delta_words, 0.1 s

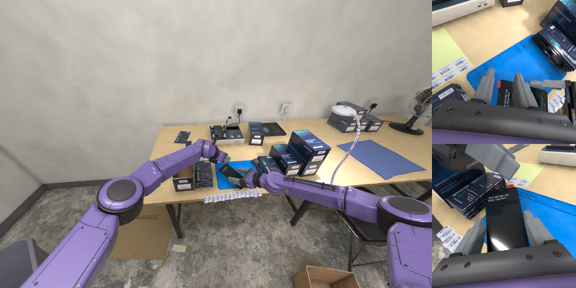R 103 586 508, -69 44 58, 65 0 76, 71. L 50 531 583, 50 71 50, 76 -8 -65, 36. Camera 648, 0 60 80, 100 0 0

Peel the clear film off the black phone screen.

R right 0 close 6 L right 5 down 9 near 4 tipaway 0 open 8
